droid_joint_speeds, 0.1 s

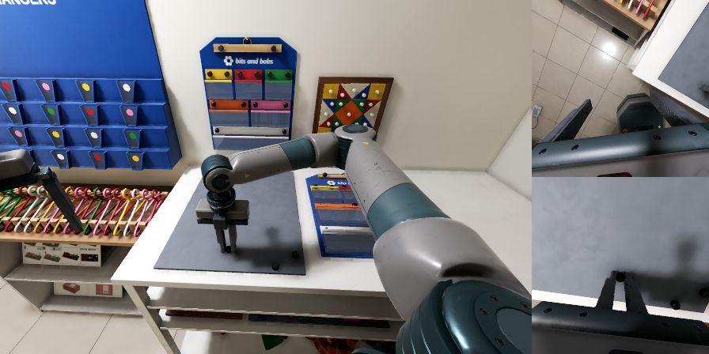R joints 91 44 -95 118 -92 85 111, 528 -199 822, 0 0 -100, -60 -80 0, 18. L joints 108 33 -90 96 106 -98 64, 608 156 1018, 0 0 -100, 0 -100 0, 128. Torso joints 595. Base. Head -35 33. Camera 129 -52 1340, 69 -48 -55, -57 -82 0

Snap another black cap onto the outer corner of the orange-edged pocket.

[0.10, 0.02, 0.06, 0.01, 0.13, 0.08, -0.02, 1.00, 0.00, 0.00, 0.00, 0.01, 0.00, 0.00, 0.00, 0.00, 0.000, 0.000, 0.000, 0.00, 0.00, 0.00]
